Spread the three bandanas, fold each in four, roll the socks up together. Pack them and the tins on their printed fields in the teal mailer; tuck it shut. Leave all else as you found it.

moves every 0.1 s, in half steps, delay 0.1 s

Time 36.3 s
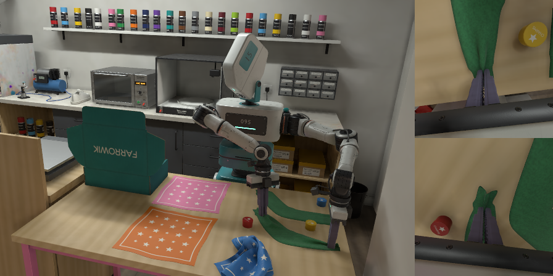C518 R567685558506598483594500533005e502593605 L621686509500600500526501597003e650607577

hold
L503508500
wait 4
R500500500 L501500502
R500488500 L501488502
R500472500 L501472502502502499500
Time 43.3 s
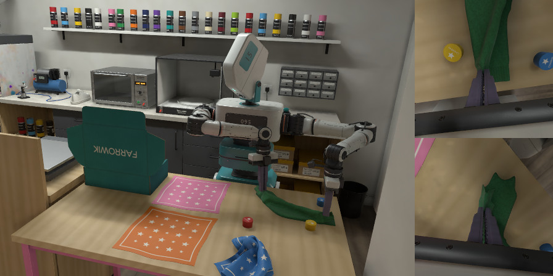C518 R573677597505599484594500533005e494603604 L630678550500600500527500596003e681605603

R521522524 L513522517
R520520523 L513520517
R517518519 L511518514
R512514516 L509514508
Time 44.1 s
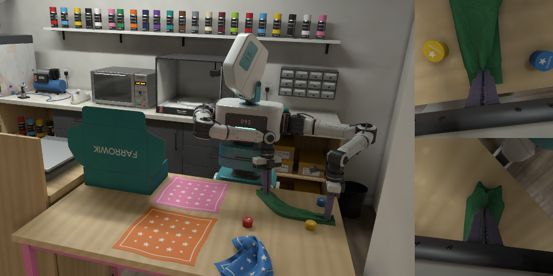C518 R579684604505599484594500533005e502607603 L634685555500600500527500596003e685608609

hold
hold
hold
R500500500500500500520 L500500500500500500522
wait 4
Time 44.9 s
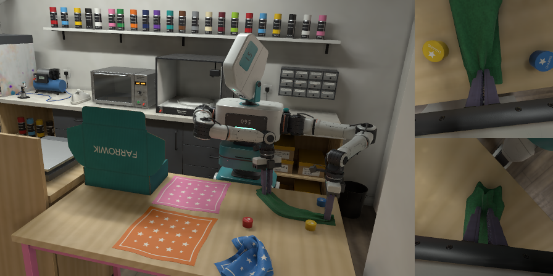C518 R579684604505599484594500533024e502607603 L634685555500600500527500596010e685608609

hold
R500500500500500500521 L500500500500500500521
hold
hold
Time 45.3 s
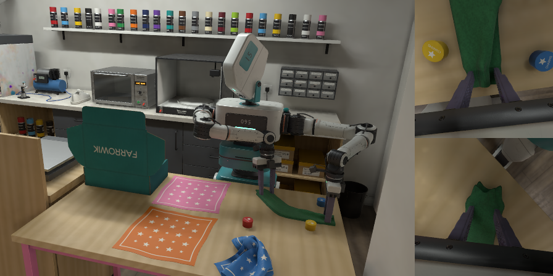C518 R579684604505599484594500533046e502607603 L634685555500600500527500596046e685608609

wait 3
R499488498 L500490500
R497474500 L499476498
R490460500499502498500 L493460498
R480452497499504498500 L489452496500500500503
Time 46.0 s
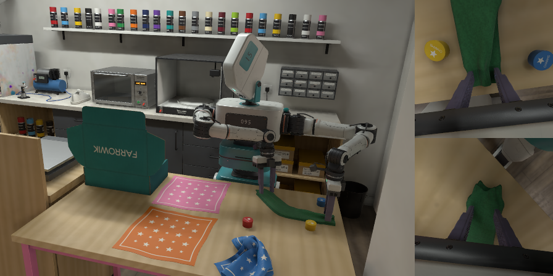C518 R579681604505599484594500533046e502605604 L634682554500600500527500596046e685608609

R464452495500506500500 L480452490e488478484
R448456495500510500500 L471456489502500499506
R434462493500512500500 L465460487
R426468492500514500500 L461466485500500500503
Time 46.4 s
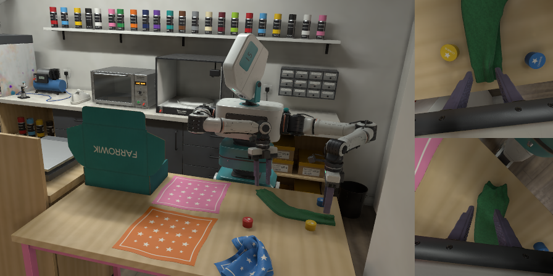C518 R572671603505598483596500529046e493600605 L629672553500600500527500596052e683604606

R421470492501516502500 L458468482
R417470493501516502500 L457470483500500500503
R418472492501514502500 L454472482500502500500
R421474492501514502500 L451476485
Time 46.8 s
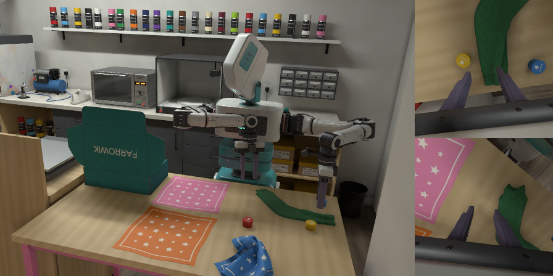C518 R554664602504598483598499518046e477597609 L620664549500600500527500596058e676599599

R429478496500514500500 L446484486500504500500
R433482498500512500500 L439492486500506500504
R437488500501510502500 L427500488500510500500
R442490499500508503500 L419506489498512501500
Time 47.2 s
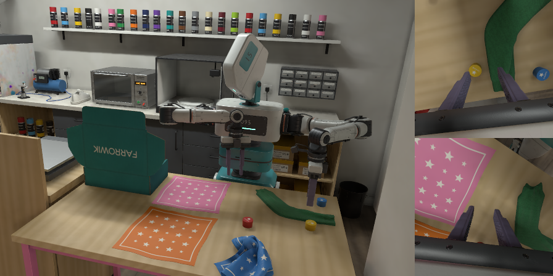C518 R538659601502598482600499508046e461596617 L608661546501600501530499595062e668596591

R446492501500508503500 L417510490498512501500e441486462
R448492505500508500500 L417512490500514500503e436488463
R448494505500506500500 L414514490501514502500e433492465
R450494503501506502500 L416514492500514503500e433500468
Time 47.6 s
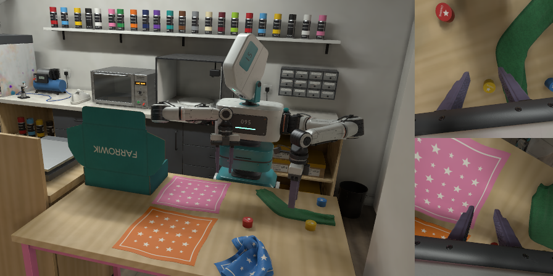C518 R526657601501598482600500502046e451596624 L590662544501600500539499592065e654593582

R450494503501506502500 L414514490498514501500e430504471
R447492503500508500500 L414514490498514501503e424504473
R447494503500508500500 L414514490498514501500
R451494505500506500500 L417512490498512501500
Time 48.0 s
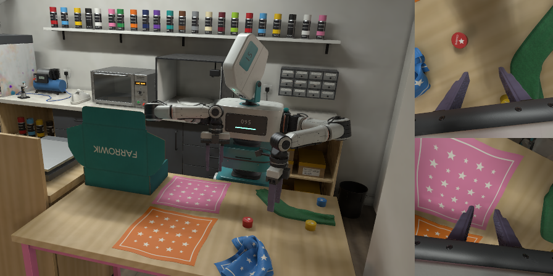C518 R514655602500598482600500496046e442597633 L571666542500600501549499587068e638593575

R455494504500506500500 L427512490500510500500
R461496502501506502500 L437510493500510500500
R471496502501504502500 L451508495498508501500
R480496500 L466504496498506501500
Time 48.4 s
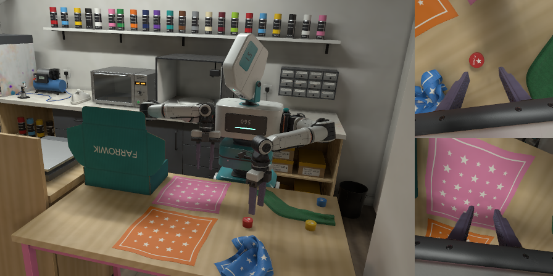C518 R504654603499598482600500492046e436599642 L554668540501600501556499583068e621595572

R488498501 L483502498
hold
hold
hold
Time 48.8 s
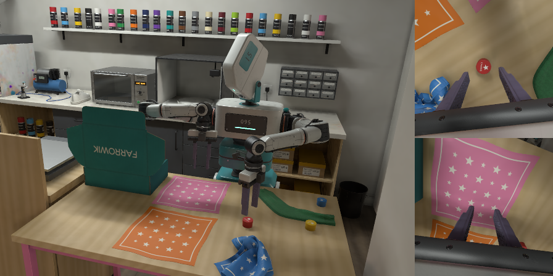C518 R501654603499598483600500491046e434599645 L550669539501600501558499581068e617596572

hold
L500506500
L498514501500500500496
L500524503
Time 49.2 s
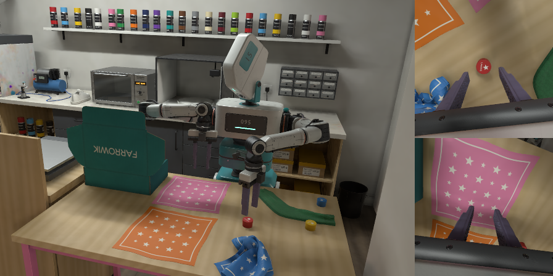C518 R501654603498598483600500491046e434599645 L550669539500600500558500581068e617596572

L500530503498500501492
L500536503
L500540503500500500496
L498538501
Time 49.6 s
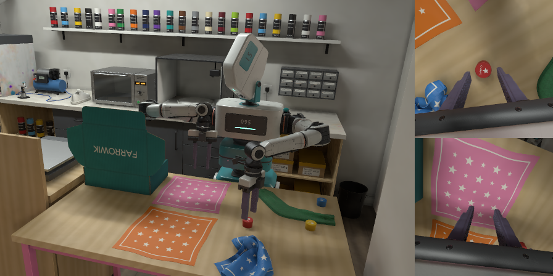C518 R501654603498598483600500491046e434599645 L550676540500600500558500581060e618599571

L498534501
L500526500
L500518500
hold
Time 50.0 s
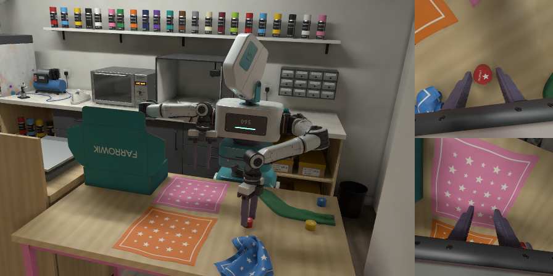C518 R501654603498598483600500491046e434599645 L549683540500600500558500581056e617603571

hold
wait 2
L500500500500500500479
hold
hold
